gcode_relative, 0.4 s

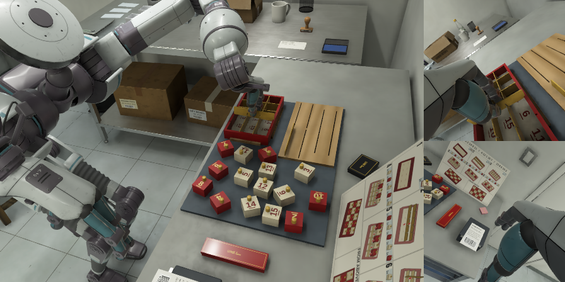R 590 -416 284, -1 0 -100, 100 0 -1, 119, tips 21 -14 152, 30 130 154, 6 130 155. L 683 281 72, 1 7 -100, -2 -100 -7, 0, tips 22 -47 153, 34 -66 155, 9 -65 154. Base. Camera 957 -644 765, -33 69 -65, 93 36 -9

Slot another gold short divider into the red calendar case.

T2 G91 G1 X-0.5 Y-1.5 Z-1.7 A0.0 B-1.0 C0.6 S0.0
T2 M100 (index) -0.3 1.3 -0.1
T2 M100 (middle) 0.3 -1.2 0.5
